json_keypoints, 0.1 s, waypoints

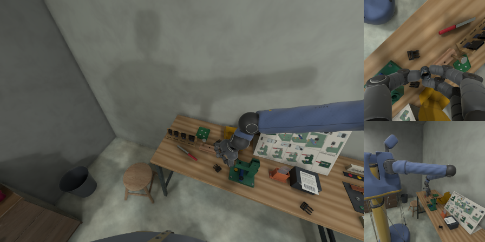R 620 -130 149, 28 11 -95, 76 58 29, 8, tips 0 -18 158, 15 19 160, -15 6 160. Base. Camera 137 10 883, 70 15 -70, 20 -98 0
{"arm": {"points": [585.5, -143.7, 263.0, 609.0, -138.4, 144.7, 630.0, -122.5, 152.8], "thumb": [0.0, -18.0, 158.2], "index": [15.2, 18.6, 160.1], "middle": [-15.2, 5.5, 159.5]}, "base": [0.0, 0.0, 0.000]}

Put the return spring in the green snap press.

{"arm": {"points": [596.1, -219.5, 271.9, 606.2, -223.5, 151.9, 622.8, -212.8, 154.7], "thumb": [0.0, -13.8, 156.3], "index": [15.2, 12.2, 156.8], "middle": [-15.2, 4.2, 158.6]}, "base": [0.0, -0.1, -0.001]}
